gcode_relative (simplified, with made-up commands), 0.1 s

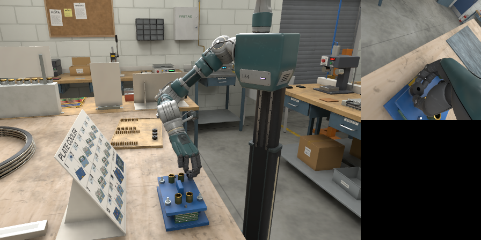R 464 -6 88, 2 2 -100, 20 98 2, 20, tips 14 32 123, 24 68 125, 6 66 124, -10 40 63, -21 40 56. Base. Camera 1042 529 545, -67 -67 -32, -71 71 0

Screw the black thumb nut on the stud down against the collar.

G91 G1 X-0.5 Y0.9 Z-0.3 A0.1 B0.3 C-11.1 S5.2
M100 (ring) 0.1 -0.3 -1.7
